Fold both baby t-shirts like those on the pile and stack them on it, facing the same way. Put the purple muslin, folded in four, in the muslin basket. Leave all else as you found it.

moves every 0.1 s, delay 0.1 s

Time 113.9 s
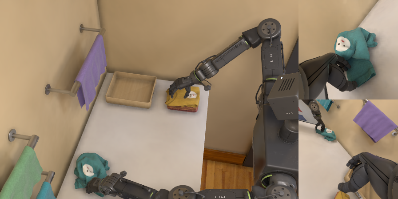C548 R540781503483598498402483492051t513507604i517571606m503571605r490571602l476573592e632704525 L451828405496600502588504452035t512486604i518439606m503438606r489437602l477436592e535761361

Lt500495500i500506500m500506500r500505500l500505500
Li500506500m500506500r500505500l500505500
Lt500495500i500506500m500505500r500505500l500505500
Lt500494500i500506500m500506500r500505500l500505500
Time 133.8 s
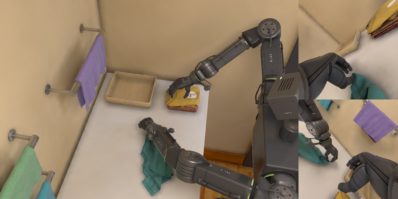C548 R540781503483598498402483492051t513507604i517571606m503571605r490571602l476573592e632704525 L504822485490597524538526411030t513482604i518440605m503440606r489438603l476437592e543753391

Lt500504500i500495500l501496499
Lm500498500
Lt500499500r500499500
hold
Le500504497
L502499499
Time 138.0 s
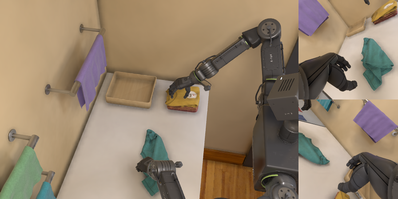C548 R540781503483598498402483492051t513507604i517571606m503571605r490571602l476573592e632704525 L507788405499600501557501418038t513486604i518435605m503435605r489435602l476433592e545736315

hold
hold
hold
hold
hold
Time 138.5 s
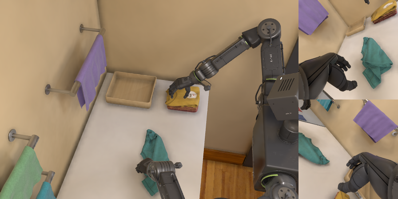C548 R540781503483598498402483492051t513507604i517571606m503571605r490571602l476573592e632704525 L507788404500600500556500417038t513486604i518435605m503435605r489435602l476433592e545736315

L500499500
hold
L500499500
L500500500
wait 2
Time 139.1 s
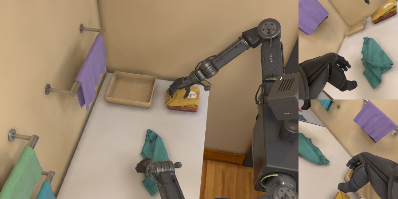C548 R540781503483598498402483492051t513507604i517571606m503571605r490571602l476573592e632704525 L506789405500600500556500417038t513486604i518435605m503435605r489435602l476433592e544736315

hold
R501499501
R501500506500503501500
R502501515499507502500e510517508
R503504524498512502500e518530514
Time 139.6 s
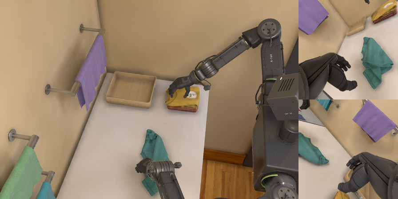C548 R540782505482598498402482495051t513507604i517571606m503571605r490571602l477573592e633706526 L506789405500600500556500417038t513486604i518435605m503435605r489435602l476433592e544736315

R504509531497516502500e520543517
R502517530495518502500e519558520
R497525522493518500500e512572520
R489533508492515498500e499583518
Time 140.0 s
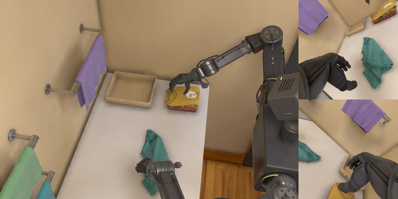C548 R540787516479598496403480516051t513508604i517571606m503571605r490571602l477573592e640724532 L506788405500600500556500417038t513486604i518435605m503435605r489435602l476433592e544736315

R480537489491511496500e480588512
R469536468493506494500e462584506
R461530450495501493500e443575497
R455517435500495493500e428558490
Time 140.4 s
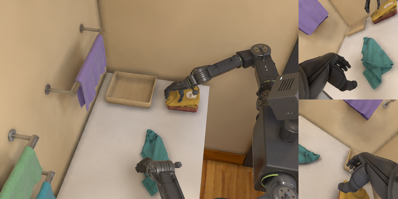C548 R531799508485598488404489527051t513508604i517571606m503571605r490571602l477573592e630753535 L506789405500600500556500417038t513486604i518435605m503435605r489435602l476433592e544736315

R456506429504491493500e423541484
R461496430507490495500e425524480
R468490438509490496500e433512478
R477487450509491498500e445502479
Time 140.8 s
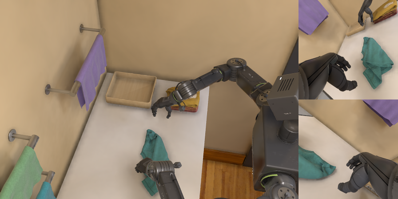C548 R517800484494600493401495516051t513508604i517571606m503571605r490571602l477573592e604764528 L506789405500600500557500418038t513486604i518435605m503435605r489435602l476433592e544736315

R485488464508493499500e461498484
R492492479505496500500e476498489
R497496490e489499495
hold
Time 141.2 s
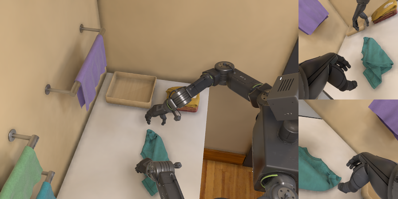C548 R513797475495600501401495510051t513508604i517571606m503571605r490571602l477573592e594763524 L506789405500600500556500417038t513486604i518435605m503435605r489435602l476433592e544736315

hold
hold
R499501500t500506500i500497499m500496500r500496500l500495500 L500500500500496499500t500501500i500499500m500499500r500499500l500499500
R498503499500501500500m500495500r500495500 L499501500499492498500
R496505498t500506500i500495500m500495500r500495500l500495500 L499502501498488498500
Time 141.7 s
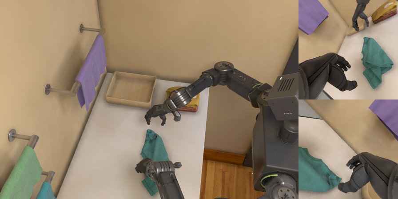C548 R512798475495600500401495510046t513510604i517569605m503569605r490569602l477570592e594763524 L506789405501600500558500419038t513486604i518435605m503435605r489434602l476433592e544736316

R496506498t500505500i500495500m500495500r500495500l500496500 L498503501498486497500
R495507498500501500500t500500501i500499500m499500500 L498503502498485497500
R495507498t500509499i500495500m500498500 L498504502498484496500
R495508497500501500500t500501500i500498500 L498505502497483496500
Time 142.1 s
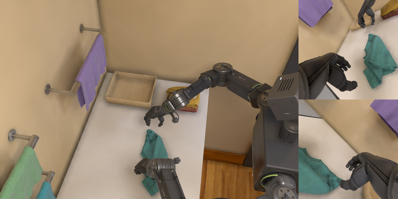C548 R510800474495600500401495511038t513515605i517565605m503565605r490563602l477565592e592765522 L505790405505600498571495430039t513487604i518434605m503435605r489434602l476432592e542735319

R495508497t500507499i500496500m500497500 L498506502497482496500
R495508498500501500500t500497500i501500500m500499500 L498506502497481496500
R494509498500501500500i500501500 L498507502497480496500e493498516
R494509497500502499500i500501500 L499508503497480495500e492497520
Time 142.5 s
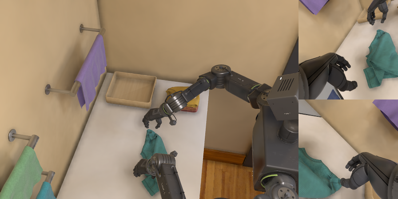C548 R508803473495600500401495512031t513519604i518562605m503562605r490563602l477565592e590766521 L504792406511599496584489448039t513487604i518434605m503435605r489434602l476432592e540735323

R494510497 L499509503497479495500
R495510497 L500509503497479495500
R495511498500501500500 L500510503497479495500e493497522
R496511498 L501510503497479495500e494491523
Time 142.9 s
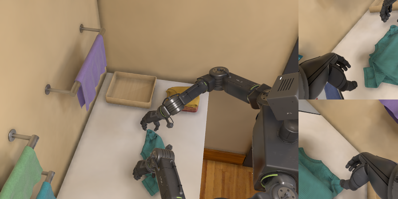C548 R506807473497600500401497514034t513516604i518563605m503562605r490563602l477565592e588768519 L504796407519598497594481471039t513487604i518434605m503435605r489434602l476432592e538735330

R496511498500502500500 L500510502497479495500e495487524
R496511498 L501511502499479494500e496488522
R496510498 L501512502500479493500e497490519
R497510498500501500500 L502513502501480493500e497493519
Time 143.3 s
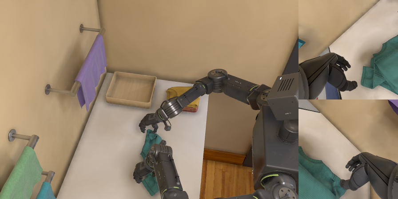C548 R504811472497600500401497515034t513516604i518563605m503562605r490563602l477565592e587770517 L504800408527596500596474497039t513487604i518434605m503435605r489434602l476432592e536730337

R497511498 L502513502501480493500e497499516
R497511498500501500500 L502513502502481493500e497505512
R497510498 L503514503502481493500
R498509498500501500500 L503514503502482493500
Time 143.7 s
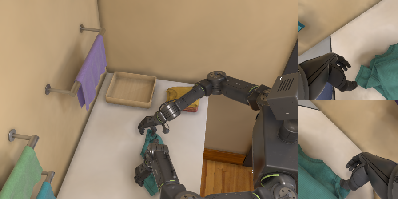C548 R503815472497600500401497516034t513516604i518563605m503562605r490563602l477565592e586772516 L505804410534594509592465519039t513487604i518434605m503435605r489434602l476432592e535731342

R498509499 L503514503501483494500
R498509499500501500500 L504513502501485494500e498505510
R499508499 L504513502501486495500e498501513
R499507498500501500500 L503511502501487496500e499500510
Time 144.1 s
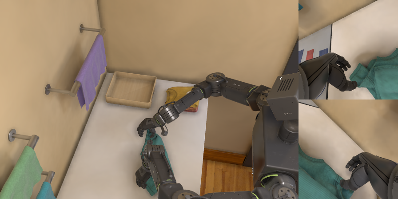C548 R501819471497600500402497517034t513516604i518563605m503562605r490563602l477565592e586773514 L506810411539590518583457537039t513487604i518434605m503435605r489434602l476432592e534733345

R500507499 L503510502501489496500e499504507
L502506501501493497500e499504505
hold
hold
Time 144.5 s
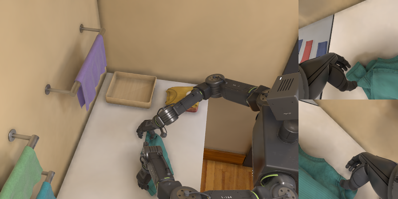C548 R501821471498600500402498518034t513516604i518563605m503562605r490563602l477565592e586774514 L506813412540588524576453546039t513487604i518434605m503435605r489434602l476432592e534734347

hold
R501501498t500502500i500498500m500498500r500498500l500498500 L503503500500500501500t500497500i500503500m500503500r500503500l501504500
R501503497t500506500m500499500 L504506501499499502500t500495500i500502500m500501500r500504500
R501505496t500501500m500499500 L505508502499500503500t501485497i499508499m500504499l500503500
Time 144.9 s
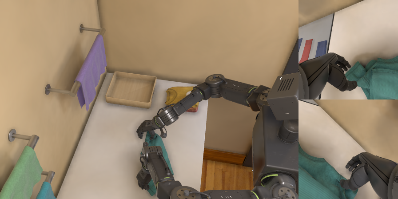C548 R501822471498600500402498518030t513518604i518561605m503561605r490561602l477563592e586775513 L507814412539589524576454546035t513484604i518436605m503436605r489436602l477435592e534734347

R501505496t500506500i500497500m500498500 L505509502498500503500t500498500i500501500m500501500
R501506496t500498500i500499500m500499500 L506510503498500503500t501490498i500506499m500504499
R501506496i500501500 L507510503498500504500t499506501i500498500m500501500
R501507497i500501500m500501500 L508510504498500504500m500500501
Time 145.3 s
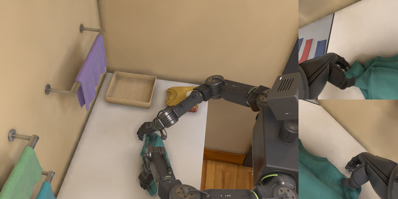C548 R501824470498600500402498518028t513519604i518560605m503560605r490561602l476563592e585776513 L508817414536591522577458547023t513476603i518441605m503439604r489438602l477436592e534735350

R501507497501501500500 L508509504498500504500i500497501m500499501
R501506498 L509508504498500503500
R501506498 L508507504498500503500
R501505499500500499500 L508506504499500503500
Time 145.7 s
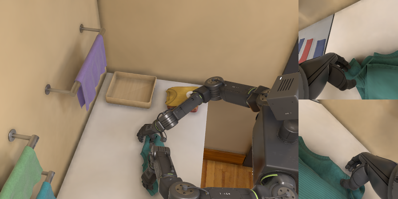C548 R501826469498600501402498519030t513518604i518560605m503561605r490561602l476563592e585777512 L511821415532593520579462548032t512483604i518438606m503438605r489438602l477436592e533736352

R501505499 L508505505499500503500
R501504499 L508503505499500502500
R501503499 L507502504499500502500
R501502499 L505501502
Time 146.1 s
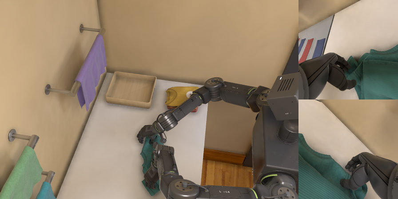C548 R501828469499600501402498519030t513518604i518560605m503561605r490561602l476563592e585778511 L513822417529594518580465549032t512483604i518438606m503438605r489438602l477436592e533736355

hold
hold
Rt500500501
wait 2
L500501499498500502500
